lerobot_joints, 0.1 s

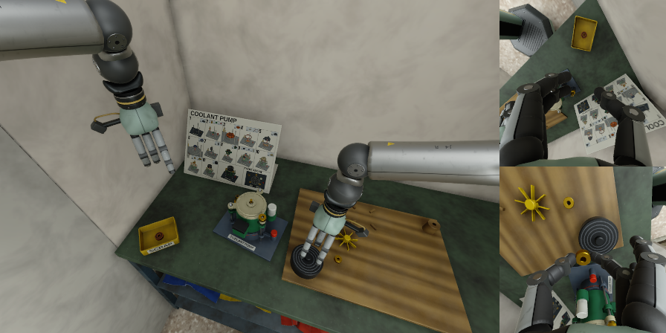R joints 93 45 -115 112 -68 -6 10, 460 -226 990, 0 0 -100, -83 56 0, 18, tips 0 -18 145, 23 77 145, 0 18 146, -23 84 143. L joints 126 31 -126 88 -76 30 -10, 588 250 1224, 0 0 -100, 87 49 0, 35, tips 0 27 145, 23 -26 146, 0 -26 146, -23 -103 129. Torso joints 892. Base. Head -1 45. Camera 138 -2 1621, 70 -1 -71, -2 -100 0
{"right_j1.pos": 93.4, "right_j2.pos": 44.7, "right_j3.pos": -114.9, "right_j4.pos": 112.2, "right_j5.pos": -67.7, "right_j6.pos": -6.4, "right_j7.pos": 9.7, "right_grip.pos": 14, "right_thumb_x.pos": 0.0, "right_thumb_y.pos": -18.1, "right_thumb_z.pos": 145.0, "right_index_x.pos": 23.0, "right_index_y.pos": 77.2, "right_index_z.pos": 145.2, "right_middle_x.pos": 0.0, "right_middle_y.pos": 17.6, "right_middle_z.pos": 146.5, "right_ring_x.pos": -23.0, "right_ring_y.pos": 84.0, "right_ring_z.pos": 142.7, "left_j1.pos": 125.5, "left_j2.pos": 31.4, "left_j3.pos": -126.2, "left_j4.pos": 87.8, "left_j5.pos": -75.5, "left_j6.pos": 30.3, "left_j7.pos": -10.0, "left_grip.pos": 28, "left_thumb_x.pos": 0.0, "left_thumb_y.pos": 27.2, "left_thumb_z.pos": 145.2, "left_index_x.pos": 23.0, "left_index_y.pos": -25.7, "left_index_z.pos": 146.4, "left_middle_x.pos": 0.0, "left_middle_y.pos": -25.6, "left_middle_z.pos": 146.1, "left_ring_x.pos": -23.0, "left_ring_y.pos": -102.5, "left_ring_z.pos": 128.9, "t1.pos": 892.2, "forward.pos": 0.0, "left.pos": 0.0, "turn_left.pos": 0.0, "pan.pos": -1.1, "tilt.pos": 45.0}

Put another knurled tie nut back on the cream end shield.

{"right_j1.pos": 95.2, "right_j2.pos": 37.6, "right_j3.pos": -112.4, "right_j4.pos": 109.7, "right_j5.pos": -70.1, "right_j6.pos": -2.7, "right_j7.pos": 5.8, "right_grip.pos": 2, "right_thumb_x.pos": 0.0, "right_thumb_y.pos": -8.7, "right_thumb_z.pos": 141.9, "right_index_x.pos": 23.0, "right_index_y.pos": 78.1, "right_index_z.pos": 145.0, "right_middle_x.pos": 0.0, "right_middle_y.pos": 2.7, "right_middle_z.pos": 141.2, "right_ring_x.pos": -23.0, "right_ring_y.pos": 83.0, "right_ring_z.pos": 142.7, "left_j1.pos": 125.5, "left_j2.pos": 31.4, "left_j3.pos": -126.2, "left_j4.pos": 87.9, "left_j5.pos": -75.5, "left_j6.pos": 30.3, "left_j7.pos": -10.0, "left_grip.pos": 28, "left_thumb_x.pos": 0.0, "left_thumb_y.pos": 27.0, "left_thumb_z.pos": 145.3, "left_index_x.pos": 23.0, "left_index_y.pos": -26.1, "left_index_z.pos": 146.3, "left_middle_x.pos": 0.0, "left_middle_y.pos": -25.8, "left_middle_z.pos": 146.0, "left_ring_x.pos": -23.0, "left_ring_y.pos": -102.6, "left_ring_z.pos": 128.8, "t1.pos": 892.2, "forward.pos": 0.0, "left.pos": -0.1, "turn_left.pos": 0.0, "pan.pos": -1.0, "tilt.pos": 45.1}
